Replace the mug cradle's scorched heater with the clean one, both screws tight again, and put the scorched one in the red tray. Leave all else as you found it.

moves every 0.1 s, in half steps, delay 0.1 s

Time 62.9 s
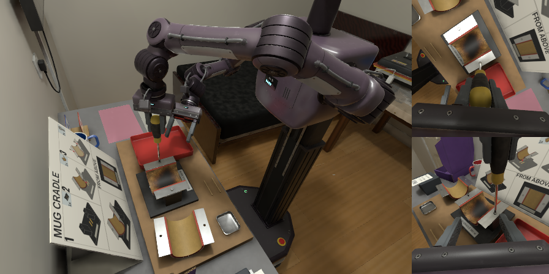C542 R485644402476546415404501527070e540627525 L471624389500600500400500506029e539540358

L504502499500382500500e496504505
L504502499502384501500e497504503
L503502499502384501500e497504503
L503500499502392501500e497504503
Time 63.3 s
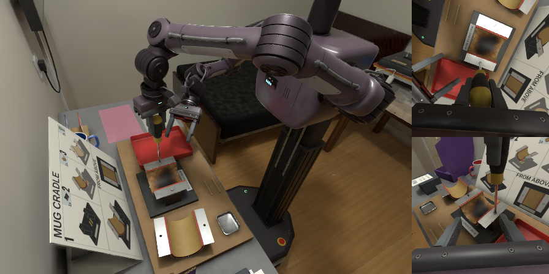C542 R485644402476546415404501527070e540627525 L471624389500600500433500426029e539540358

L502494501500432500500
L504488501500484500500
L504488499500546500500
L505492498502594501500
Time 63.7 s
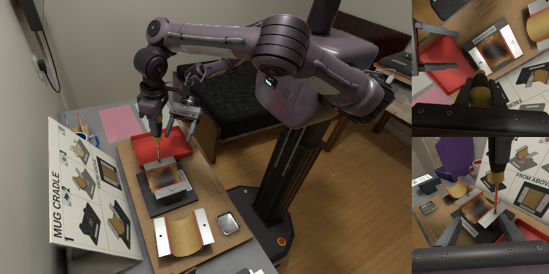C542 R485644402476546415404501527070e540627525 L470623389500600500477500403029e539540359

L504496499501612503500
L503498499499614502500
L503498499500614500500e512474526
L503498499500616500500
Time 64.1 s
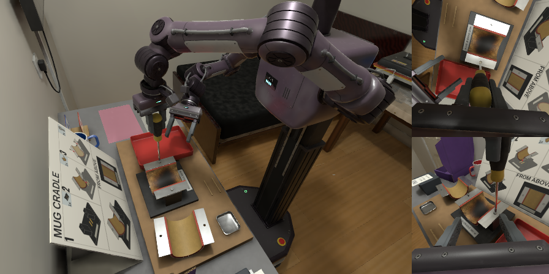C542 R485644402476546415404501527070e540627525 L471622389500600500414500448029e541535361

L504498499499616502500e504490512
L504498499499614502500e497504501
L503498497500616500500e497504503
L503498497500616500500e497504503
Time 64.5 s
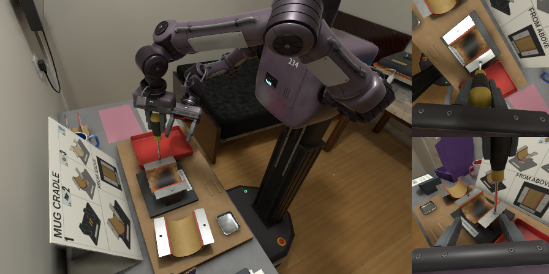C542 R485644402476546415404501527070e540627525 L471622389500600500406500534029e543532363

L503498499500614500500e499502504
L504498499500614500500e497504503
L504498499500616500500e499502504
L504498499500616500500e499504504
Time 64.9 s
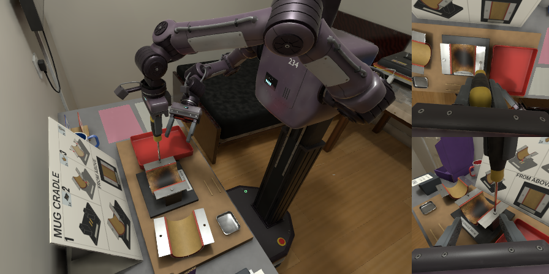C542 R485644402476546415404501527070e540626525 L471622389500600500468500595029e543531364

L503498499502616501500e499502504
L503498499502616501500e497502503
L504498499500614500500e497504503
L504498499500616500500e496504505
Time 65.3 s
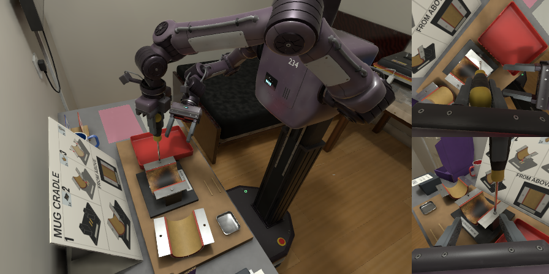C542 R485644402476546415404501527070e540627525 L471622389500600500553500585029e544531364

L503498499500616500500e498504506
L503500499500616500500e499504504
L504506499500616500500e494510500
L504510499500598500500e494510500
